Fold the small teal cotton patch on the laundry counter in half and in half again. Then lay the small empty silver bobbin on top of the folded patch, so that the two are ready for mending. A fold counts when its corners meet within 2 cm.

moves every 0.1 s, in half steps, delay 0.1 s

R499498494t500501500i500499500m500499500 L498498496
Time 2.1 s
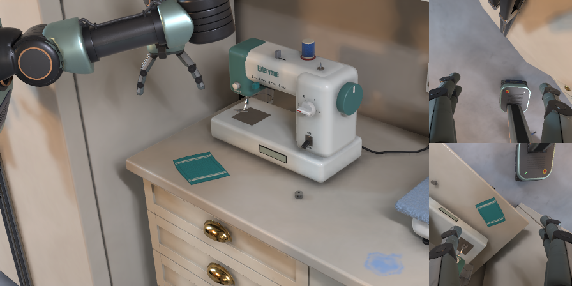C530 R460688642500600500400500499126t500425646i512574647m488574647e489617569 L289728704500600500600500501126t500575645i512426647m488426647e290674624

R501502496499496502500t500509500i500491500m500491500
R504510495499490502500t500512500i500488500m500488500
R508520499498482503500t500511500i500489500m500489500
R513532500495476506500t500508499i500490499m500490499
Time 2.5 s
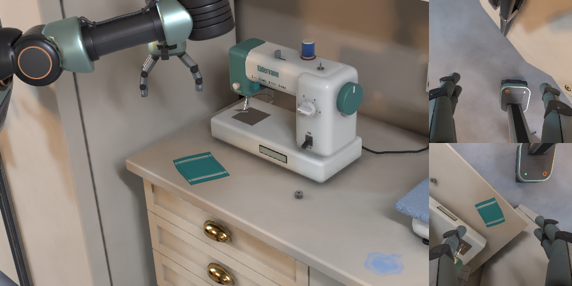C530 R461690642499600499400499493111t500435646i512563647m488563647e489616569 L289728704500600500600500501126t500575645i512426647m488426647e290674624

R516536505496472505500t500506500i500489500m500489500 L498498499
R517536508499472504500t500506500i500489500m500489500
R515536509499472504500t500506500i500488500m500488500
R517536511500470503500t500507500i500489500m500489500
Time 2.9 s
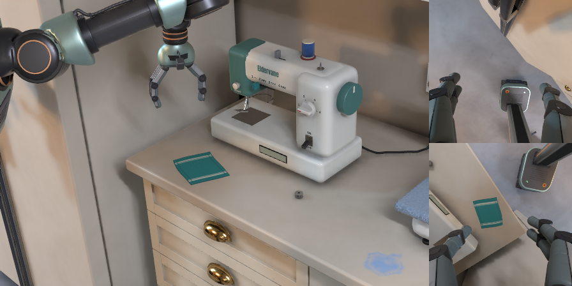C530 R465698644495600495404494473091t500443646i512551647m488551647e486608575 L289728704500600500600500501126t500575645i512426647m488426647e290674624

R517536513502470501500t500508500i500489500m500489500
R516536515503470500500t500508500i500489500m500489500
R517536518504468498500t500509500i500495500m500495500
R517538521507468498500t500509500i500496500m500496500
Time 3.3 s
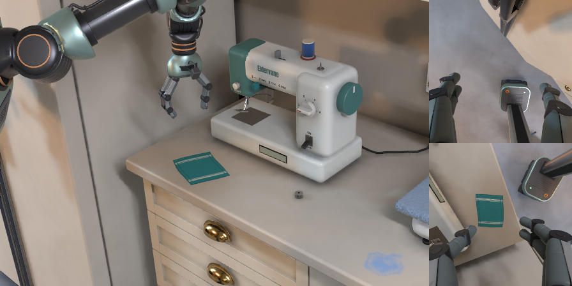C530 R469707648495600495413494452069t500452646i512538647m488538647e481602585 L289728704500600500600500501126t500575645i512426647m488426647e290674624

R516538522507470498500t500509500i500498500m500498500
R514534521505470496500t500499500i500497500m500497500
R511528516504474495500t500506499i500492499m500492499
R506520512505482496500t500504500i500499500m500499500
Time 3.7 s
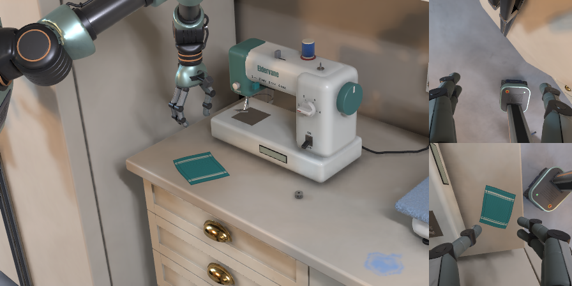C530 R473715654498600498426497433059t500459646i512535647m488535647e475601596 L289728704500600500600500501126t500575645i512426647m488426647e290674624

R502510507504490498500t500508499i500496499m500496499
Rt500502500i500503500m500503500
hold
hold
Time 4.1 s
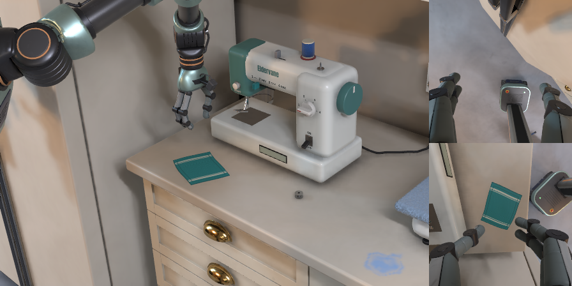C530 R474718655499600500430499428050t500465645i512533646m488533646e473602600 L289728704500600500600500501126t500575645i512426647m488426647e290674624

hold
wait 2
R496494492
hold
hold
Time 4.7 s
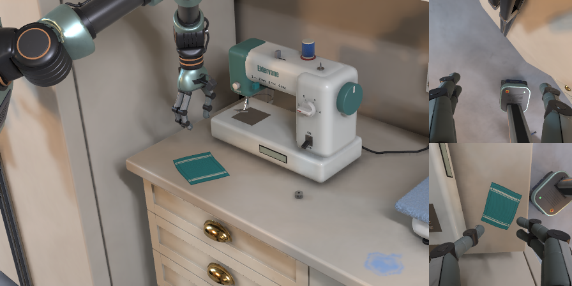C530 R473718655500600500430499428053t500464645i512534646m488534646e474602599 L289728704500600500600500501126t500575645i512426647m488426647e290674624

hold
hold
R497500498 L498502496
R498510496e495512506 L498510496e500508503
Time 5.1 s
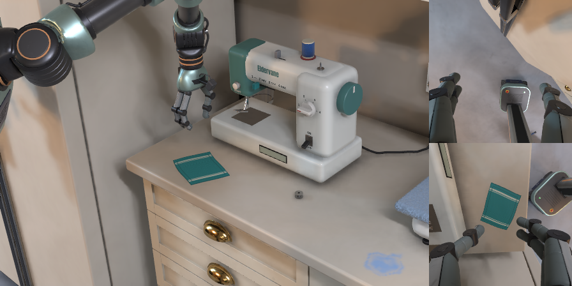C530 R473718655499600500430499428053t500464645i512534646m488534646e474602599 L289728704500600500600500501126t500575645i512426647m488426647e290674624

R498524496e496528505 L498526496e500524503
R498538496e495540506 L500540497e499534504
R500548497e492544514 L498550499e500536503
R498544499e493542512 L498544499e500534503
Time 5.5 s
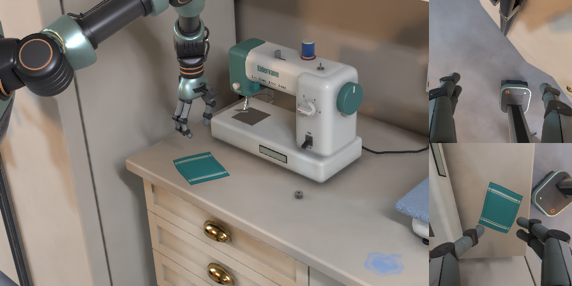C530 R473725655499600500430499428053t500464645i512534646m488534646e474607599 L289735704500600500600500501126t500575645i512426647m488426647e290679624

R497538498e495540506 L497540498e500536503
R497534498e498540503 L498536496e500536503
R498536496e496540505 L498538496e500536503
R498538496e495542506 L498540496e500538503
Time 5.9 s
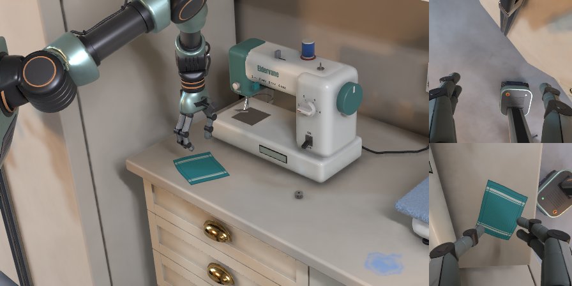C530 R473734655500600500430499428053t500464645i512534646m488534646e473616600 L289744704500600500600500501126t500575645i512426647m488426647e290688624

R498530496e498538499 L498530496e499536504
R498514499e500526497 L497514498e499524504
R498500496
hold
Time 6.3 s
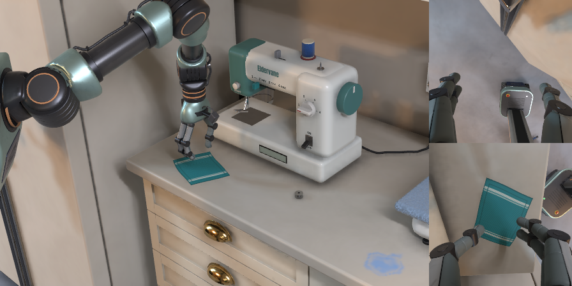C530 R473740655500600500430499428053t500464645i512534646m488534646e474624599 L289750704500600500600500501126t500575645i512426647m488426647e290697624

hold
hold
L500500497
R498502499500504500500
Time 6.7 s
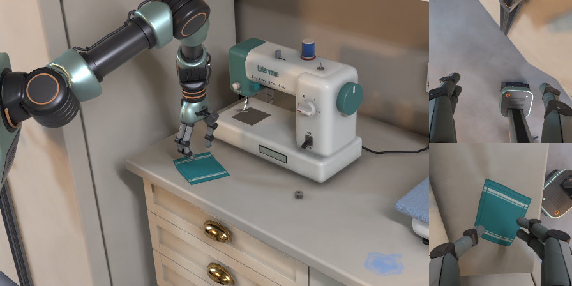C530 R473740655499600500430499428053t500464645i512534646m488534646e474624598 L289750704500600500600500501126t500575645i512426647m488426647e290697624

R498506499500510500500
R500508497500514500500
R500508497500514500500
R500508497500514500500
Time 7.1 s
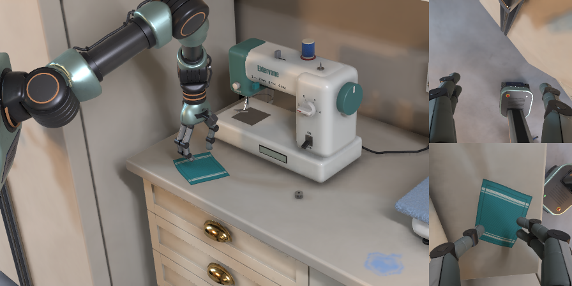C530 R474742655499600499425499434053t500464645i512534646m488534646e474625600 L289750704500600500600500501126t500575645i512426647m488426647e290697624

R498508499500514500500
R498508499500516500500
R500508497501516498500
R500508497501516498500
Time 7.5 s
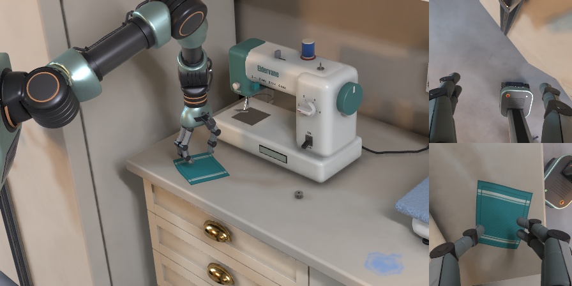C530 R474744655499600499418499443053t500464645i512534646m488534646e472626602 L289750704500600500600500501126t500575645i512426647m488426647e290697624

R500510497500518500500
R500508497500520500500
R498508499500520500500
R498508499500512500500
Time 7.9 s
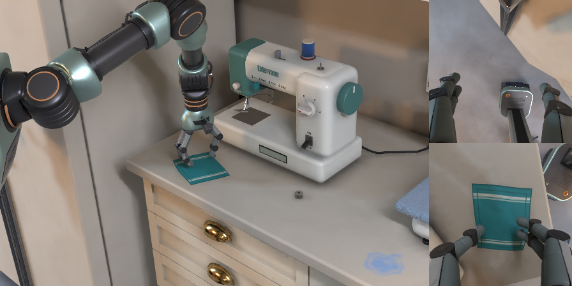C530 R474747655499600500411499455053t500464645i512534646m488534646e472627604 L289750704500600500600500501126t500575645i512426647m488426647e290697624

R498508496
R498508496
R498508496
R498508496
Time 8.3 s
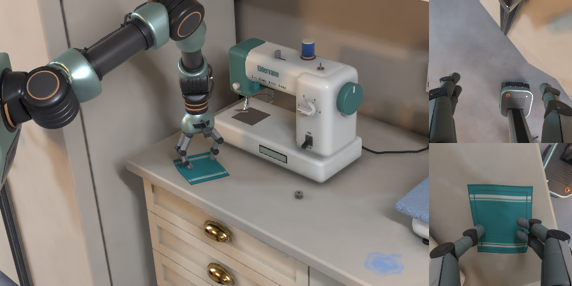C530 R474749655499600499409499458053t500464645i512534646m488534646e471628606 L289750704500600500600500501126t500575645i512426647m488426647e290697624

R497508498
R498508499
R500508497
R498508496
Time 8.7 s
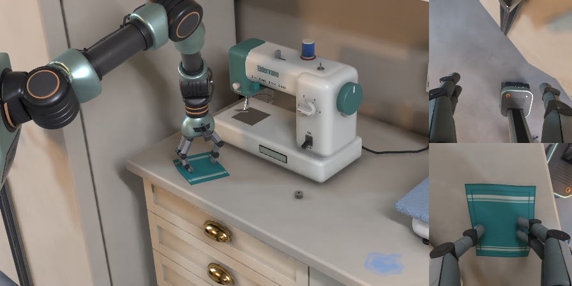C530 R474752656499600500409499458053t500464645i512535646m488535646e470629607 L289750704500600500600500501126t500575645i512426647m488426647e290697624

R498496496
hold
hold
hold
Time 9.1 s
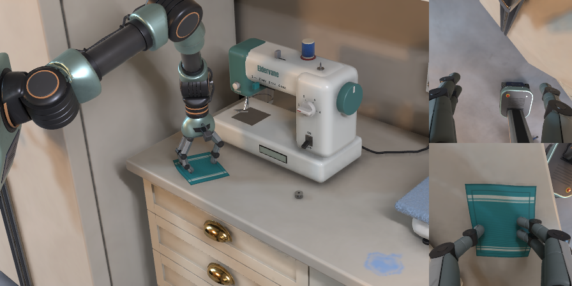C530 R474752655499600500409499458053t500464645i512535646m488535646e470629607 L289750704500600500600500501126t500575645i512426647m488426647e290697624

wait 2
R495498496
R487500487500492500500
R476500479500482500500
R472500474500478500500
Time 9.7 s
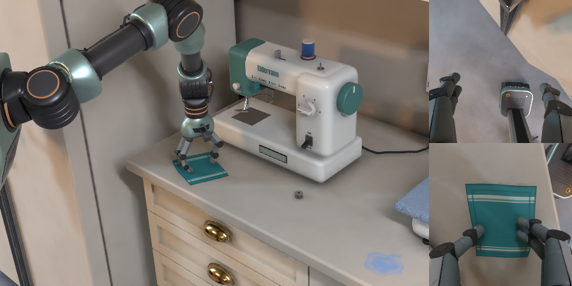C530 R473752655499600499410499456053t500464645i512534646m488534646e470629607 L289750704500600500600500501126t500575645i512426647m488426647e290697624

R471500472500476500500
R471500472500476500500i500501501m500501501
R471500472500476500500m500502501
R471500472500476500500i500502501
